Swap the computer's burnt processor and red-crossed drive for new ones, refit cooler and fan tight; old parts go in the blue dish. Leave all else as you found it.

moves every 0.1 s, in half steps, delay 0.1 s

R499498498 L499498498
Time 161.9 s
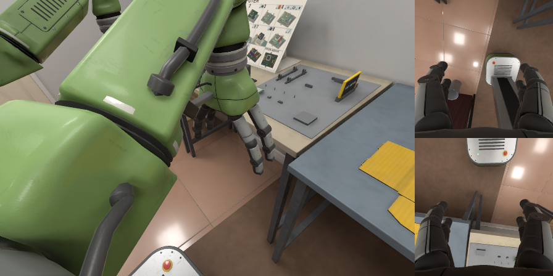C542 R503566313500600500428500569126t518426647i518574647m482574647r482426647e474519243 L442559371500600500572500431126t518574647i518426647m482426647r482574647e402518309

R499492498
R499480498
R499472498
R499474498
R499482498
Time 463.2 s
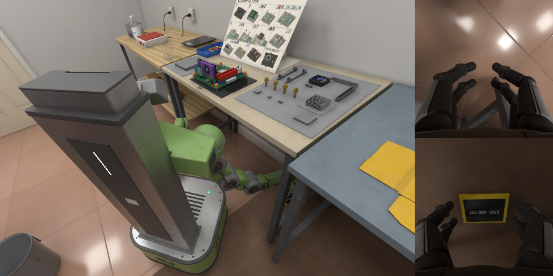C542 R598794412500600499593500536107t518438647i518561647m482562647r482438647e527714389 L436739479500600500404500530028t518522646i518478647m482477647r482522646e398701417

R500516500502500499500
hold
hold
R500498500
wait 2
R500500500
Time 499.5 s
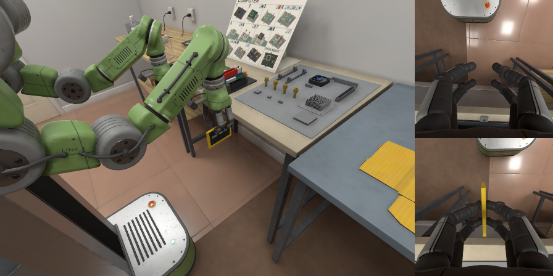C542 R496599368500600500440500580000t518492646i518508646m482508646r482492646e442565321 L447596419500600500440500580028t518522646i518478647m482477647r482522646e380560391

R499454498e501456502 L499456498e501458502
R499456498e501460502 L497458499e500460500
R500460500e501462502 L497460499e500462500
R498462501e501462502 L497460499e501462502
R497460499e500462500 L500460500e503462501
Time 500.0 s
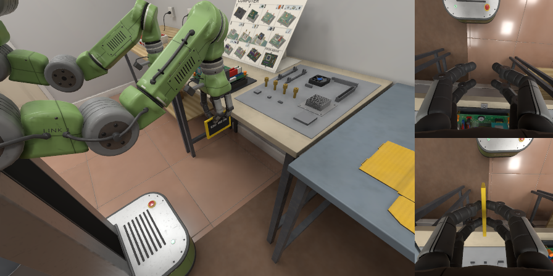C542 R496588368500600500440500580000t518492646i518508646m482508646r482492646e442554321 L447585419500600500440500580028t518522646i518478647m482477647r482522646e380549391

R497458499e500460500 L500458500e503460501
R499460498e501460502 L497460499e500460500
R499460498e501460502 L497460499e500460500
R499458498e501460502 L499460498e500460500
R497456499e501460502 L499458498e503460501
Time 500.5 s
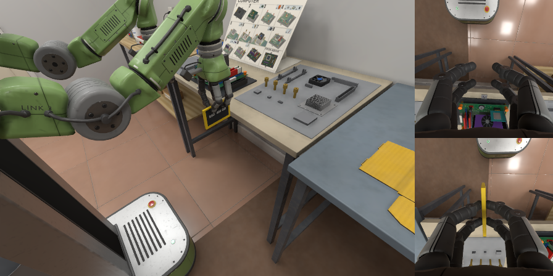C542 R496578368500600500440500580000t518492646i518508646m482508646r482492646e442544321 L447575419500600500440500580028t518522646i518478647m482477647r482522646e380539391

R497460499e501462502 L497460499e500462500
R497460499e501462502 L497460499e500462500
R499460498e501460502 L497460499e501460502
R499460498e501460502 L499460498e503460501
R497460499e501462502 L499460498e503462501
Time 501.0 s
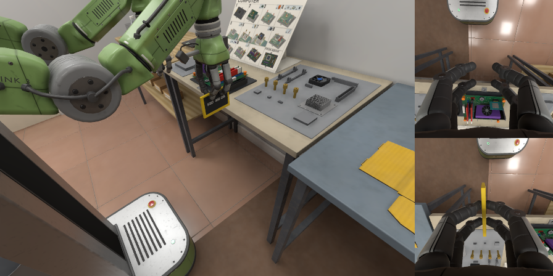C542 R496567368500600500440500580000t518492646i518508646m482508646r482492646e442533321 L447564419500600500440500580028t518522646i518478647m482477647r482522646e380528391

R498462501i500463473e501464502 L499462498e503464501
R498468501e500468500 L498468501e500468500
R499478498e500476500 L498478501e498474501
R499484498e500484500 L497486499e498484501
hold
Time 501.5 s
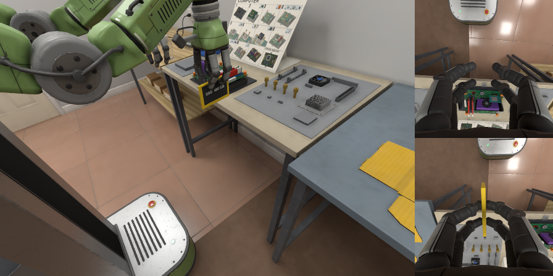C542 R496559368500600500440500580000t518492646i518508646m482508646r482492646e442525321 L447557419500600500440500580028t518522646i518478647m482477647r482522646e380519391

Re500498500 Le500498500
hold
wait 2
B502500500
B508500500
B517499500
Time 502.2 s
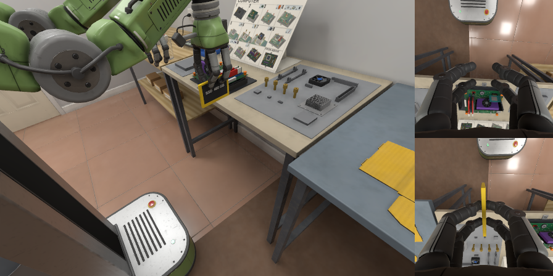C542 R496559368500600500440500580000t518492646i518508646m482508646r482492646e442524321 L447556419500600500440500580028t518522646i518478647m482477647r482522646e380518391

B526499500
B534498500
B542498500
B548498500
B552498500
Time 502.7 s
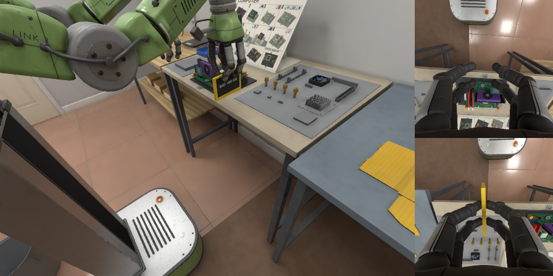C542 R508559376500600500440500580000t518492646i518508646m482508646r482492646e454524329 L459556427500600500440500580028t518522646i518478647m482477647r482522646e392518400

B555497500
B558497500
B558497500
B557498500
B555498500
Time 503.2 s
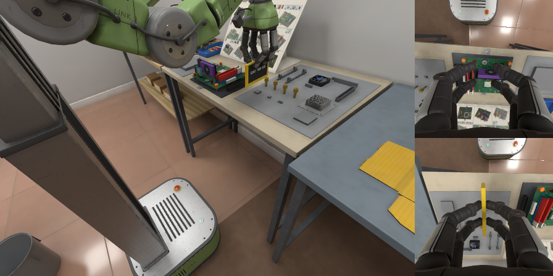C542 R533559393500600500440500580000t518492646i518508646m482508646r482492646e479524346 L484556444500600500440500580028t518522646i518478647m482477647r482522646e417518416

B552498500
B546498500
B540498500
B532498500
B524499500
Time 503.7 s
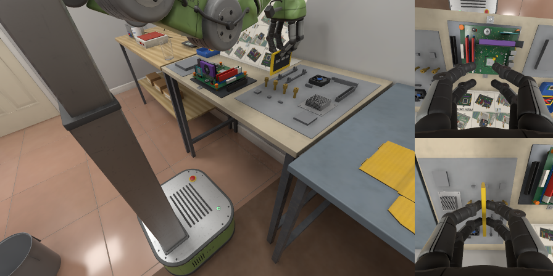C542 R555559408500600500440500580000t518492646i518508646m482508646r482492646e500524360 L506557459500600499440500580028t518522646i518478647m482477647r482522646e438518431

B515499500
hold
hold
hold
R477502507 L488500517 B500500500
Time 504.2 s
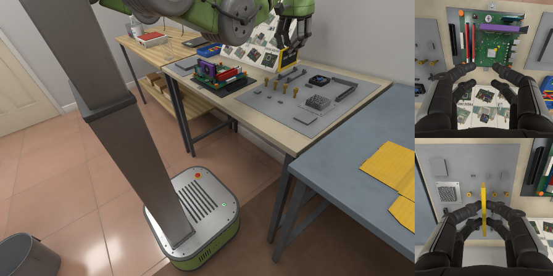C542 R560559412500600500440500580000t518492646i518508646m482508646r482492646e506524364 L512556463500600500440500580028t518522646i518478647m482477647r482522646e444518435

R457508520500502500500e481504498 L481504540
R436512532e469498490 L469508561e498502505
R419512538500502500500 L459508572500502500500e490500511
R402514542500504500500 L450508581
R396516542 L446508587502502499500
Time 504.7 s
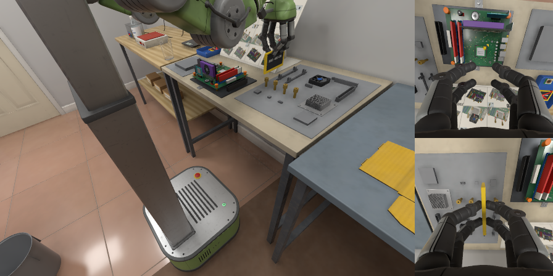C542 R548561418500600500441500581000t518492646i518508646m482508646r482492646e500524362 L505558474500600499440501580028t518522646i518478647m482477647r482522646e442518436

R402516540503502501500 L445506590
R415516536503502501500 L446508592503502501500
R438522527501502502500 L449510593
R458530518 L448510591503502501500
R476534509 L448508591
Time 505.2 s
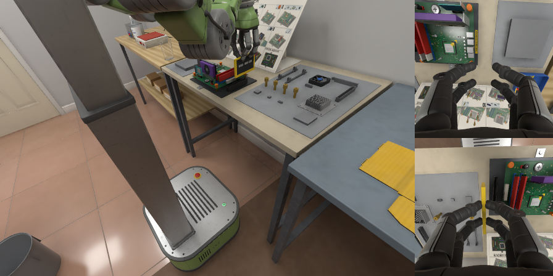C542 R525566428501600500443501582000t518492646i518508646m482508646r482492646e495530362 L491560498500600499441501581028t518522646i518478647m482477647r482522646e442518443

R486532504 L449506588503502501500
R495520498 L452506580
L457506569
L469502552
L479500536503502501500
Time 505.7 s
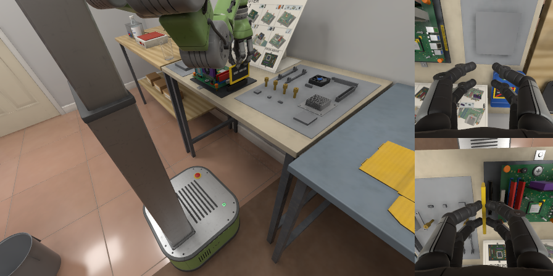C542 R521573429500600500443500582000t518492646i518508646m482508646r482492646e494535361 L478563521500600499442501582028t518522646i518478647m482477647r482522646e443517455

L489500519
R499500498
hold
hold
hold
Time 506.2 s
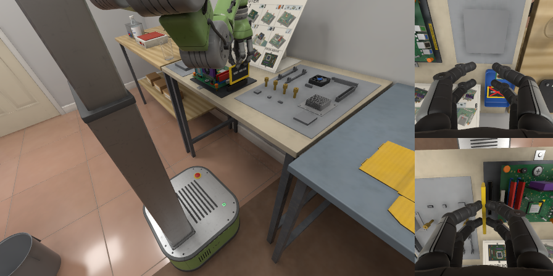C542 R521573429500600500443500582000t518492646i518508646m482508646r482492646e494535361 L476563526500600500443500582028t518522646i518478647m482477647r482522646e444517458

hold
hold
L500498496
hold
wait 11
R492500511
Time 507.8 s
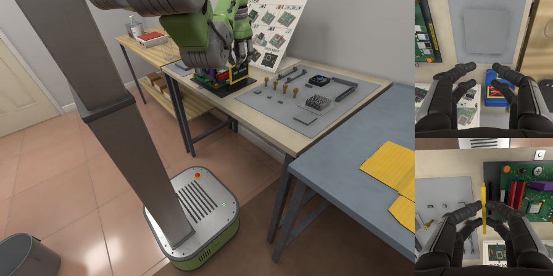C542 R521573429500600500443500582000t518492646i518508646m482508646r482492646e494535361 L476563526500600500443500582028t518522646i518478647m482477647r482522646e444517458

R486502522e504496518
R488508521e503498516
R492514511e501502506
R496510502
hold
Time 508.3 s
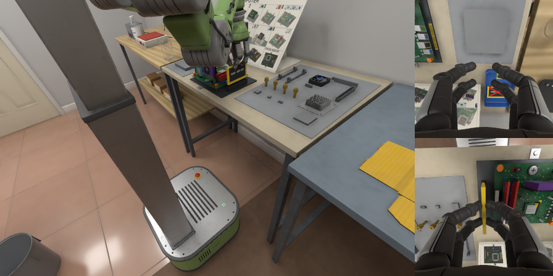C542 R519575433500600500443500582000t518492646i518508646m482508646r482492646e494535364 L476563526500600500443500582028t518522646i518478647m482477647r482522646e444517458

hold
hold
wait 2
R500500496
hold
hold
